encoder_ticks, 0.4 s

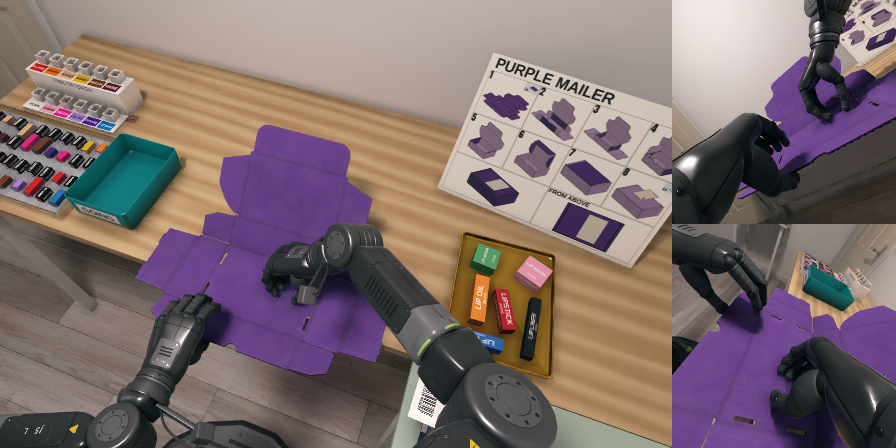R joints 61 33 -83 83 100 -53 -41, 427 -59 18, -19 4 -98, 17 99 1, 25, tips 15 26 124, 21 67 125, 4 64 123, -12 65 120, -28 70 109. L joints -1 20 -67 116 -69 -76 80, 325 42 31, 64 6 -77, -76 -7 -64, 40, tips 15 -18 125, 21 -73 126, 4 -72 125, -12 -73 122, -28 -75 109. Torso joints 335. Base. Camera 132 -252 754, 54 18 -83, 34 -94 2
2745,2428,1102,2990,3190,1449,1580,25,15,26,124,21,67,125,4,64,123,-12,65,120,-28,70,109,2033,2281,1288,3364,1264,1186,2961,40,15,-18,125,21,-73,126,4,-72,125,-12,-73,122,-28,-75,109,335,0,0,2048

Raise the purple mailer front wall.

2734,2423,1098,2972,3192,1450,1568,17,16,33,123,21,64,124,4,66,124,-13,69,123,-28,70,109,2134,2314,1383,3491,1658,1196,2747,28,15,-23,124,21,-72,125,4,-73,125,-12,-74,122,-28,-76,109,335,0,0,2048
